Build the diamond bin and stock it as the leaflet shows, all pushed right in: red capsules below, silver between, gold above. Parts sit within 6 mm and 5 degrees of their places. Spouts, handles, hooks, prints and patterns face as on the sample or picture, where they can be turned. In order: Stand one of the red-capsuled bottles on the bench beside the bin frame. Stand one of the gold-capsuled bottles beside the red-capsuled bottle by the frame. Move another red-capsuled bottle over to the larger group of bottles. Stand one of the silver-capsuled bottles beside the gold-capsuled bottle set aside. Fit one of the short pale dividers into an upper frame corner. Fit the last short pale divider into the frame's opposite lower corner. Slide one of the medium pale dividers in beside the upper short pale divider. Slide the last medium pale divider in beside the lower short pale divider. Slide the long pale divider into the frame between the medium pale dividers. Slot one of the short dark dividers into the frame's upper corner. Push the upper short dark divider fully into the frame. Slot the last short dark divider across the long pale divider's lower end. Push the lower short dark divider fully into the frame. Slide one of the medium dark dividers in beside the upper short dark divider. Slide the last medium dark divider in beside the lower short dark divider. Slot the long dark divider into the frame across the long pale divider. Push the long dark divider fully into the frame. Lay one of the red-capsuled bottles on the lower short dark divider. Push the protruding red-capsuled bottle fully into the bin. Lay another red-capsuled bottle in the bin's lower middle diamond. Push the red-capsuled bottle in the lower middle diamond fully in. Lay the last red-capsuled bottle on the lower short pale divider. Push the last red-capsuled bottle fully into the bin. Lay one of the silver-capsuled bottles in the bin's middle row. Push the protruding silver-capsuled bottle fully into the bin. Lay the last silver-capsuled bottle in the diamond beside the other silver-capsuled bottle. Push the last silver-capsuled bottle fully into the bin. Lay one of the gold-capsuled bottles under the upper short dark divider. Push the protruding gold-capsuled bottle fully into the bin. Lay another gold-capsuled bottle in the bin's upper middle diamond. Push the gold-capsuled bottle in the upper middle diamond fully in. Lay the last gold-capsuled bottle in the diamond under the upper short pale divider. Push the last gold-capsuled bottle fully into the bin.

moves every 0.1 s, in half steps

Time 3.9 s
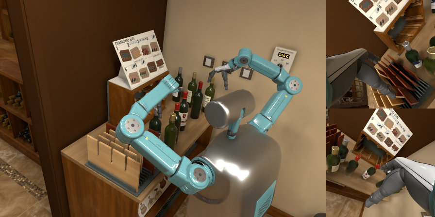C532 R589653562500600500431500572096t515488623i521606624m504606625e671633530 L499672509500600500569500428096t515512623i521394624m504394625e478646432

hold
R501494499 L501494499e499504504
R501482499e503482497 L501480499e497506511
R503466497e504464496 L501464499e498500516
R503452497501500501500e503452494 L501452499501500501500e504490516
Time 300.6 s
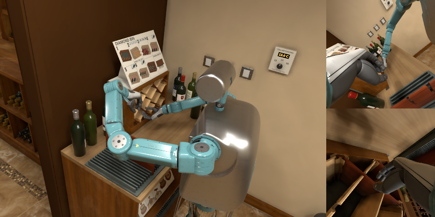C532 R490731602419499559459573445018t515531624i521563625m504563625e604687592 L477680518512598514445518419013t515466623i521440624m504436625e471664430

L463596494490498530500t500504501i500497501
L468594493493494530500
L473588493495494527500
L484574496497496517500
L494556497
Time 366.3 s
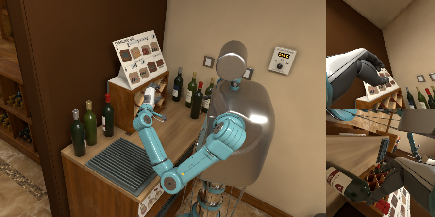C532 R598709636423549542457509410096t515491624i521602625m504602625e657679570 L505651521541527587527587460029t515475625i521431626m504431625e526703426

R524544541476510501500
R500538534486506500500
R493522518
R497508506499502499500
hold
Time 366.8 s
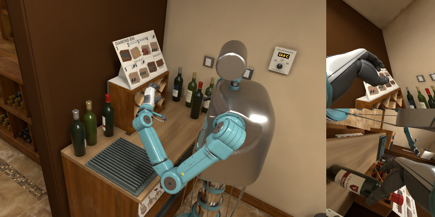C532 R599716642425553539453500412096t515491624i521602625m504602625e652679577 L505652521541527587527587460029t515475625i521431626m504431625e526703426

hold
hold
hold
R486512508
R472524517
R462530521
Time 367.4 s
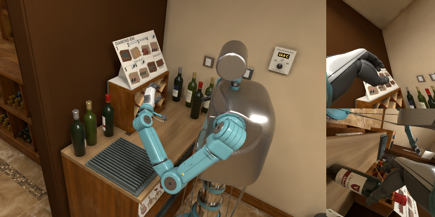C532 R596719643425553540453500412096t515491624i521602625m504602625e650681579 L505651521541527587527587460029t515475625i521431626m504431625e526703426

R459530524
R459530524
R459530524
R462528521
R466522517
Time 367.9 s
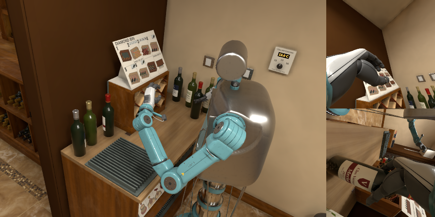C532 R585727650425553540453500412096t515491624i521602625m504602625e642684587 L505651521541527587527587460029t515475625i521431626m504431625e526703426

R479514510
hold
hold
hold
Rt500505500i500495500m500494500
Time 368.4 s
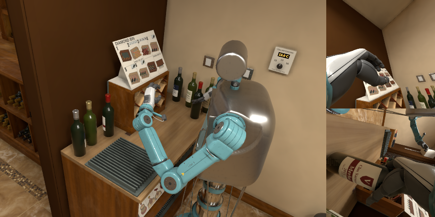C532 R582729651425553540453500412096t515491624i521602625m504602625e640684588 L505652521541527587527587460029t515475625i521431626m504431625e526703426

hold
Rm500494500
R500500500t500499500i500496499m500494500
Rt501498501i500496500m500495501
Ri500495500m500495500
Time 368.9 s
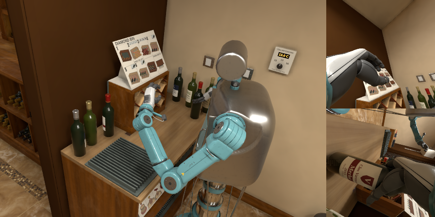C532 R582728651425553540453500412086t515492624i521594625m504592625e640684588 L505652521541527587527587460029t515475625i521431626m504431625e526703426

Ri500494500m500495500
Rm500495500
Ri500495500m500495500
Ri500500501m500495500
Ri500501500m500495500
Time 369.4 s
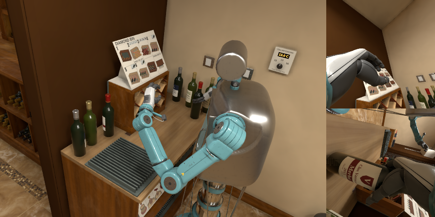C532 R582728651425553540453500412081t515492624i521590626m504585625e640684588 L505652521541527587527587460029t515475625i521431626m504431625e526703426

Rm500495500
Rt500505501i500497500m500499500
Rt500519503i500488500m500495499
Rt501535502i499478499m500490498
Rt502544498i499472497m500486497
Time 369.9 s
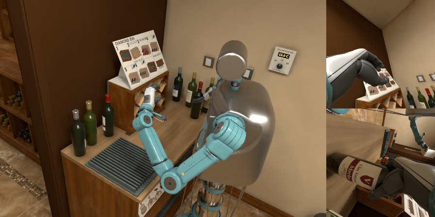C532 R582728651425553540453500412065t516506627i521587625m504583625e640684588 L505652521541527587527587460029t515475625i521431626m504431625e526703426

Ri499472496m500486497
Rt501535495i500469495m501483496
Rt501532495m501482496
Ri500468495
hold
hold
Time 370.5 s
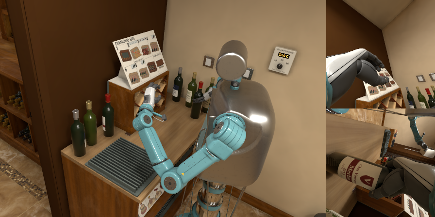C532 R582729651425553539453499412059t516508625i521584626m504580625e640684588 L505652521541527587527587460029t515475625i521431626m504431625e526703426

hold
R500480497t500534496i499472495m500486496
R499460496
R492440494507496499500
R487432484513490496500
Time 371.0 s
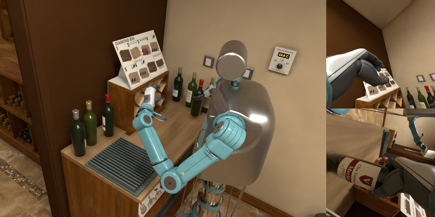C532 R581721650425553539455503411059t517508626i521584626m504580625e643682587 L505652521541527587527587460029t515475625i521431626m504431625e526703426

R478450474518484493500e516490493
R469474469521478490500
R465488467524476488500
R464488466527476488500t497534496
R464490466526476489500
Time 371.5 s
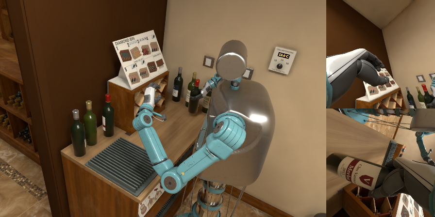C532 R572716641422552535475526407059t517508626i521585626m504580625e646680586 L505652521542527587527587460029t515475625i521431626m504431625e527703426

R464490463526476489500
R464492463526476489500
R465496461527474490500
R467498460528474492500
R467502457527474493500t496533496i500471495m501485496
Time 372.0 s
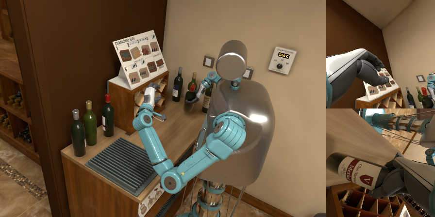C532 R562716631418550529500550413059t517509626i521585626m503581625e647679586 L505652521541527587527587460029t515475625i521431626m504431625e527703426

R467506454527474496500
R468510450528474498500
R470512449528474500500
R470516446527474502500t495532496
R471522444525472503500
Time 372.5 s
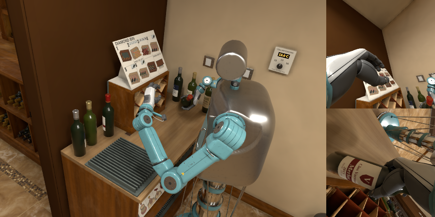C532 R553721617412544520519569430059t517509626i521586626m504581625e647680584 L505652521541527587527587460029t515475625i521431626m504431625e527703426

R471524444525472506500
R474526447525472509500
R477526447525472509500
R478526452527474507500
R479524459528474509500
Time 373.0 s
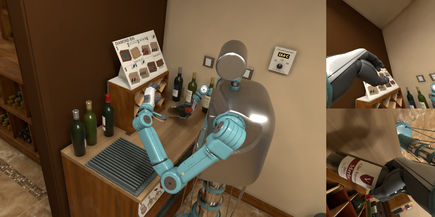C532 R546729603406533505527584453059t517510626i521586625m504581625e647684580 L505652521541527587527587460029t515475625i521431626m504431625e527703426

R481520466528474509500t494531496i499469495m501484496
R483518472528474509500
R486514477528474509500
R489514483528474509500
R490512487530476507500
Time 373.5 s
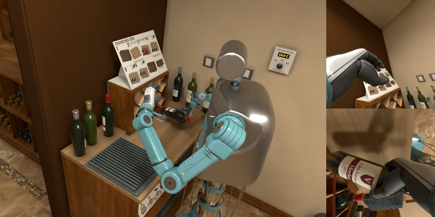C532 R541735596404526488528594481059t516510626i521586625m504582625e646686579 L505652521541527587527587460029t515475625i521431626m504431625e527703426

R492508491531476509500
R493504498531476509500
R494506503531476509500
R496504504531476509500
R494502503530478510500
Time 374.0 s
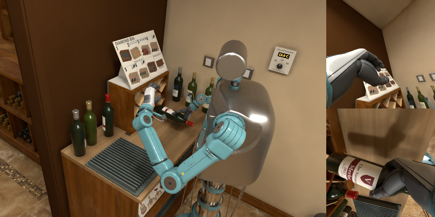C532 R539737595407524473521597512059t515510626i520586625m504582625e645685581 L505652521541527587527587460029t515475625i521431626m504431625e527703426

R493502507530478510500
R490502510530478510500
R479500515523484509500
R470498521514492506500
R477496514
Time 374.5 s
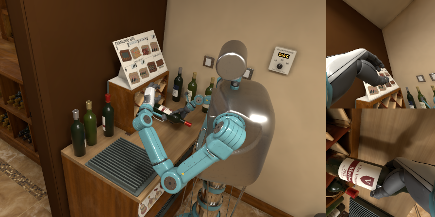C532 R534739599410523464512594531059t513510626i520586625m504582625e642686585 L505652521541527587527587460029t515475625i521431626m504431625e527703426

R491494506504500501500
hold
hold
hold
R501496499504500504500
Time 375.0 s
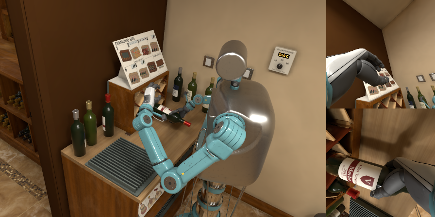C532 R533739599410524464512594531059t513510626i520586625m504582625e641686586 L505652521541527587527587460029t515475625i521431626m504431625e527703426

hold
hold
Rt499530496
R501494501504500501500
R499496501503500500500
R493498504499502496500
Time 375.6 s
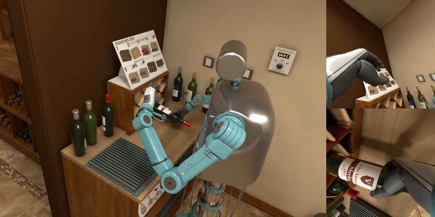C532 R533739599410524464512594532059t513511626i520586625m504582625e641686586 L505652521541527587527587460029t515475625i521431626m504431625e527703426

R489502506496504493500
R489502506497504491500
R493500504499502493500
Rt500530496
R500494500501500501500
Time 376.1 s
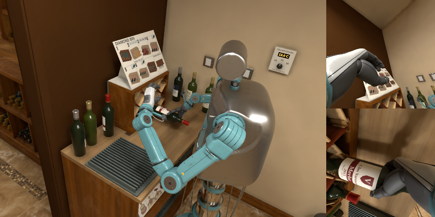C532 R531740600411529465520594527059t514511626i520586625m504582625e636687589 L505652521541527587527587460029t515475625i521431626m504431625e527703426

hold
hold
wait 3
R501494499
hold
hold
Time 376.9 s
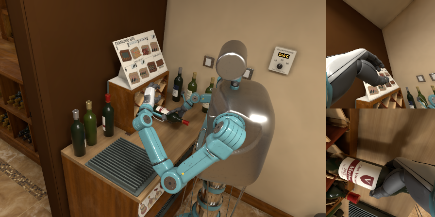C532 R531740600411529465520594527059t515511626i520586625m504582625e636687589 L505652521541527587527587460029t515475625i521431626m504431625e527703426

hold
R500494500
R494494503504498504500
R491494506
R491494506
R491494506
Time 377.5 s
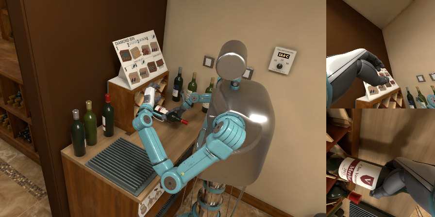C532 R529740601411529464519594527059t515511626i520586625m504582625e635687590 L505652521541527587527587460029t515475625i521431626m504431625e527703426

R491494506
R491496506
R491496506
R491494506
hold
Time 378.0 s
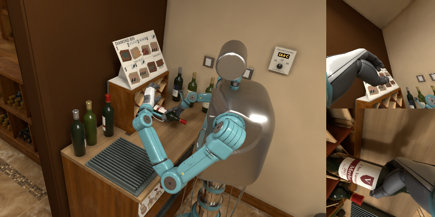C532 R526740603411528464519594527059t515511626i520586625m504582625e633688591 L505652521541527587527587460029t515475625i521431626m504431625e527703426

hold
hold
R487496510
R471496519
R461494526
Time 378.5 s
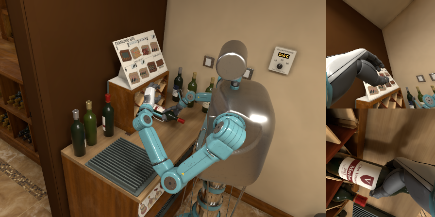C532 R522740606411528464519594527059t515511626i520586625m504582625e629688593 L505652521541527587527587460029t515475625i521431626m504431625e527703426

R460496528
R459496529
R460496528
R460494528
R459494526
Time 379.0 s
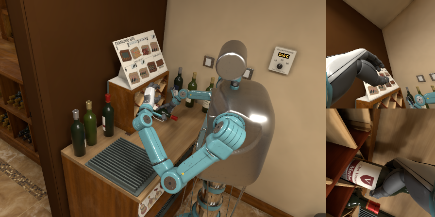C532 R511740613411528464519594527059t515511626i520586625m504582625e617690597 L505652521541527587527587460029t515475625i521431626m504431625e527703426

R459494526
R460496528
R463494525
R467494521
R481494513
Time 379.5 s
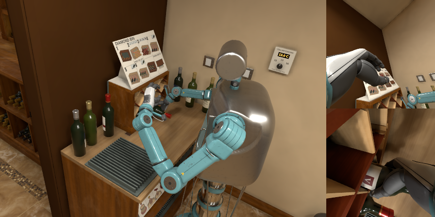C532 R501741620411528464519594527059t515511626i520587625m504582625e605691599 L505652521541527587527587460029t515475625i521431626m504431625e527703426

hold
hold
hold
hold
hold
R500498500501500501500t498515499i500484499m501491498
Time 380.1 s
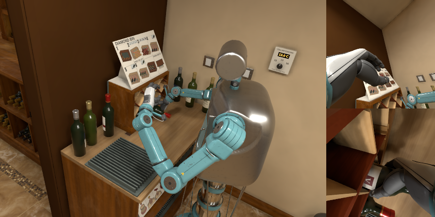C532 R501741620411529464519594527059t515511626i520587625m504582625e604691600 L505652521541527587527587460029t515475625i521431626m504431625e527703426

Rt499500500i500499500m500499500
Rt500499500i500501500m500501500
R501496499t500498500i500501500m500501500
Rt500498501m501500500
Rt500497501i500499501m501500500
